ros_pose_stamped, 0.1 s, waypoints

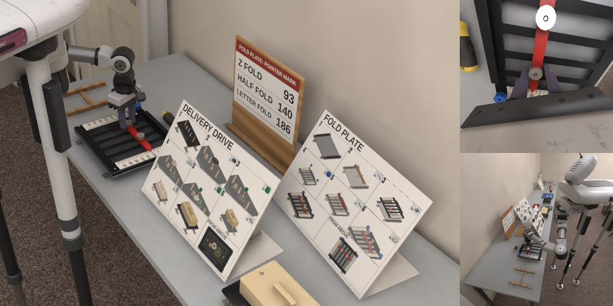R 569 36 842, 0 0 -100, -100 2 0, 32. Base. Camera -598 -1050 1909, 69 41 -60, 53 -84 3
pose: {position: {x: 0.5690, y: 0.0360, z: 0.8419}, orientation: {x: 0.700, y: -0.714, z: -0.001, w: 0.001}}
gripper: {position: 0.0322}
base: {forward: 0.0000, left: 0.0000, turn_left: 0.000}

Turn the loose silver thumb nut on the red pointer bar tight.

pose: {position: {x: 0.5691, y: 0.0356, z: 0.8409}, orientation: {x: 0.711, y: -0.704, z: -0.001, w: 0.001}}
gripper: {position: 0.0002}
base: {forward: 0.0000, left: -0.0001, turn_left: 0.000}
